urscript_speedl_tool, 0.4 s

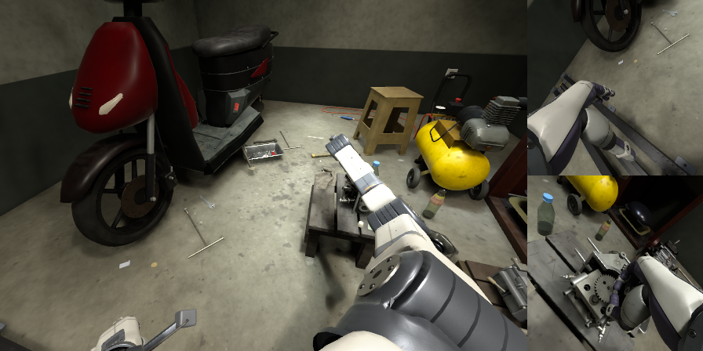R 372 549 690, 7 100 5, 99 -7 9, 0, tips 17 35 106, 19 55 108, 6 45 65, -10 42 58, -21 41 53. L -238 541 144, 0 100 0, 69 0 -72, 96, tips 15 12 123, 21 -106 124, 4 -106 125, -13 -107 122, -28 -104 102. Base. Camera 888, 0 59 81, 100 0 0

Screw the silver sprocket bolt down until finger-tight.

speedl(in_tool([0.005, 0.006, 0.000, -0.01, -0.01, -1.78]), a=5) # right
rq_move(240) # right
set_thumb([0.000, -0.016, 0.005]) # right
set_index([0.000, 0.014, 0.004]) # right
set_middle([0.000, 0.000, -0.004]) # right
set_ring([0.000, 0.000, -0.002]) # right
set_little([-0.002, 0.002, -0.006]) # right
speedl(in_tool([0.000, 0.000, 0.000, 0.00, 0.00, 0.00]), a=5) # left
rq_move(0) # left
set_thumb([0.000, 0.000, 0.000]) # left
set_index([0.000, 0.000, 0.000]) # left
set_middle([0.000, 0.000, 0.000]) # left
set_ring([0.000, 0.000, 0.000]) # left
set_little([0.000, 0.000, 0.000]) # left
set_base([0.000, 0.000, 0.000])
